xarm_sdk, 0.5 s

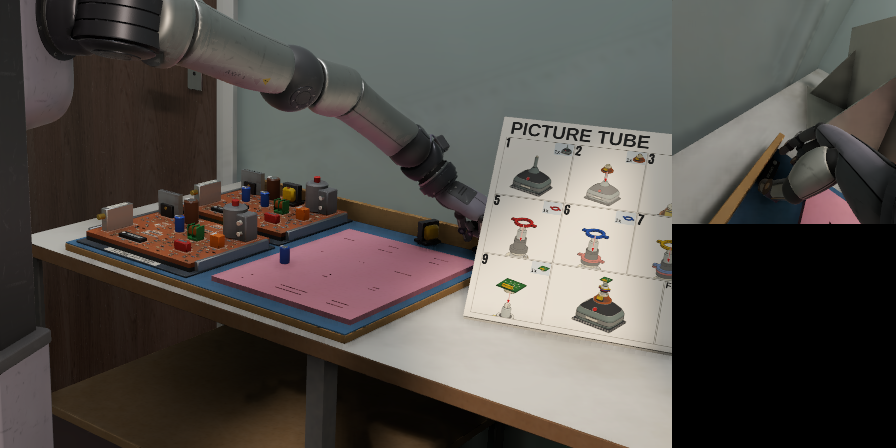R 596 -514 43, 40 -12 -91, -30 -96 0, 25, tips 12 13 105, 13 65 105, 5 37 62, -9 34 55. Base. Camera -1056 -799 550, 91 30 -28, 32 -95 3
arm.set_servo_cartesian([595.7, -513.9, 43.0, 180.0, -24.9, -17.2])
arm.set_gripper_position(264)
arm.move_thumb(12.4, 13.2, 104.7)
arm.move_index(12.6, 65.0, 105.1)
arm.move_middle(5.4, 36.6, 62.2)
arm.move_ring(-8.8, 33.6, 55.3)
base.move(0.0, 0.0, 0.0)

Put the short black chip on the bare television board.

arm.set_servo_cartesian([595.1, -513.2, 39.7, 180.0, -24.8, -17.7])
arm.set_gripper_position(262)
arm.move_thumb(12.4, 13.3, 104.7)
arm.move_index(12.6, 64.8, 105.1)
arm.move_middle(5.3, 36.8, 61.5)
arm.move_ring(-8.8, 33.6, 55.4)
base.move(0.1, 0.1, 0.0)
